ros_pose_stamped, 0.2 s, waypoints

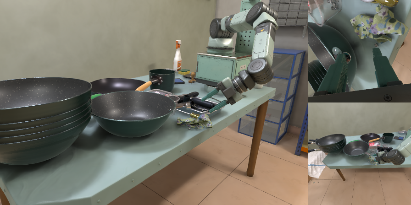R 534 242 804, 40 -65 -65, -20 63 -75, 44. Camera 1301 689 1110, -67 -66 -33, -70 71 2
pose: {position: {x: 0.5343, y: 0.2423, z: 0.8042}, orientation: {x: -0.176, y: 0.890, z: -0.394, w: 0.149}}
gripper: {position: 0.0438}

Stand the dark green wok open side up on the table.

pose: {position: {x: 0.5312, y: 0.2384, z: 0.8006}, orientation: {x: -0.386, y: 0.857, z: -0.340, w: 0.035}}
gripper: {position: 0.0648}
